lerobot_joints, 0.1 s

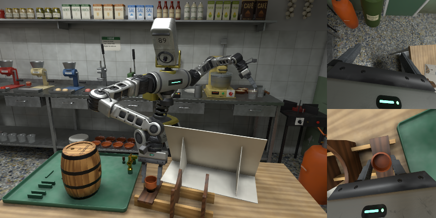R joints 75 75 -94 103 -118 72 91, 429 -443 887, 19 -27 -95, -82 -57 0, 51. L joints 46 111 -27 123 -96 74 52, 375 473 1167, 55 29 -78, 46 -89 0, 110. Torso joints 442. Base. Camera 987 -884 1403, -71 64 -29, 67 75 2
{"right_j1.pos": 75.3, "right_j2.pos": 75.3, "right_j3.pos": -94.1, "right_j4.pos": 103.4, "right_j5.pos": -118.1, "right_j6.pos": 72.2, "right_j7.pos": 91.0, "right_grip.pos": 46, "left_j1.pos": 46.3, "left_j2.pos": 111.1, "left_j3.pos": -27.1, "left_j4.pos": 123.0, "left_j5.pos": -95.6, "left_j6.pos": 74.2, "left_j7.pos": 51.6, "left_grip.pos": 100, "t1.pos": 442.3, "forward.pos": 0.0, "left.pos": 0.0, "turn_left.pos": 0.0}

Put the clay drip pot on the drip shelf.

{"right_j1.pos": 74.8, "right_j2.pos": 75.1, "right_j3.pos": -94.3, "right_j4.pos": 103.1, "right_j5.pos": -118.4, "right_j6.pos": 71.7, "right_j7.pos": 91.2, "right_grip.pos": 37, "left_j1.pos": 46.3, "left_j2.pos": 111.1, "left_j3.pos": -27.0, "left_j4.pos": 123.0, "left_j5.pos": -95.6, "left_j6.pos": 74.2, "left_j7.pos": 51.6, "left_grip.pos": 100, "t1.pos": 442.3, "forward.pos": -0.1, "left.pos": 0.0, "turn_left.pos": 0.0}
